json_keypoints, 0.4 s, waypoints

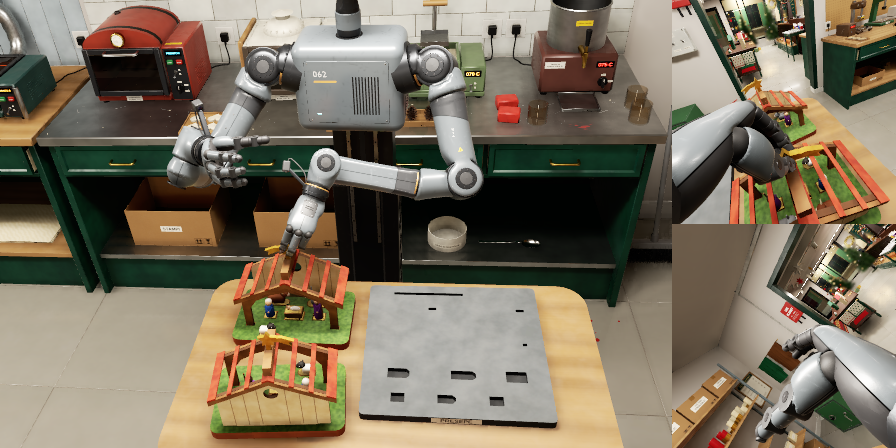R 614 -105 603, 12 98 17, 98 -15 13, 96, tips 17 -13 122, 29 106 123, 6 107 125, -18 107 121. L 458 -113 240, 8 -40 -91, -100 -5 -6, 3, tips 16 -35 124, 24 -55 124, 6 -55 125, -14 -43 57. Base. Camera 1660 284 1251, -78 -18 -60, -17 98 -7
{"right": {"points": [599.2, -222.8, 582.4, 557.2, -96.9, 595.3, 671.0, -113.9, 610.0], "thumb": [16.8, -12.7, 121.9], "index": [29.1, 106.0, 123.5], "middle": [5.6, 107.0, 124.6], "ring": [-18.0, 106.8, 121.1]}, "left": {"points": [448.7, -64.9, 349.1, 446.6, -114.1, 239.1, 469.6, -112.9, 240.5], "thumb": [16.4, -35.1, 123.5], "index": [24.2, -54.6, 124.2], "middle": [5.6, -54.7, 124.6], "ring": [-13.6, -42.9, 56.7]}, "base": [0.0, 0.0, 0.000]}

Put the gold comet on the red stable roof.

{"left": {"points": [448.0, -65.5, 346.3, 447.9, -114.2, 236.2, 467.8, -113.2, 237.6], "thumb": [17.9, -41.6, 122.0], "index": [23.7, -50.6, 122.7], "middle": [5.6, -51.2, 123.0], "ring": [-13.4, -42.5, 56.7]}}
